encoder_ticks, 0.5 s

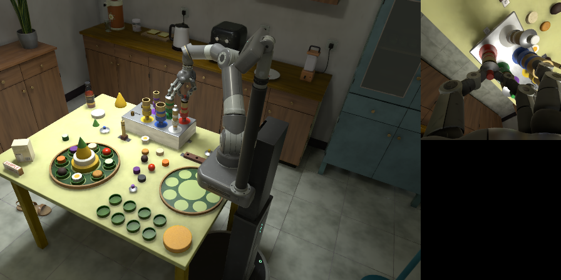R joints 58 41 32 75 -41 81 -101, 575 -391 1146, 4 4 -100, 62 78 6, 12, tips 0 -21 175, 30 94 176, 0 15 178, -30 95 176. Torso joints 871. Base. Camera -352 1101 2133, 35 -72 -60, -87 -49 8
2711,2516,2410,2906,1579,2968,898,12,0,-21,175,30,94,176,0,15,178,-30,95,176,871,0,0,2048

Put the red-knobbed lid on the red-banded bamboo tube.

2711,2525,2408,2917,1583,2944,909,0,0,-14,173,30,94,176,0,4,174,-30,95,176,871,0,0,2048
